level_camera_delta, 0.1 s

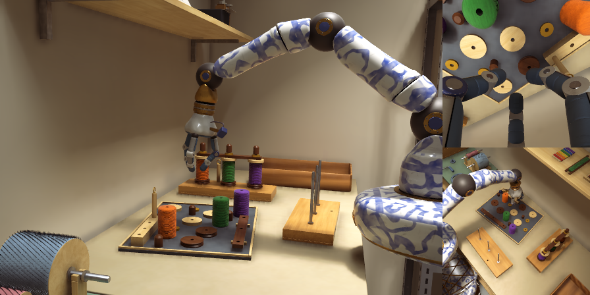R -68 234 1241, -14 99 3, -97 -13 -20, 28, tips 0 -22 146, 19 11 147, -19 11 147. Base. Camera 1189, 0 14 99, 100 -2 0

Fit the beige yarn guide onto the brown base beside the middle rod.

R447514484501497503501t500500500i501500500m500500500 B500500500
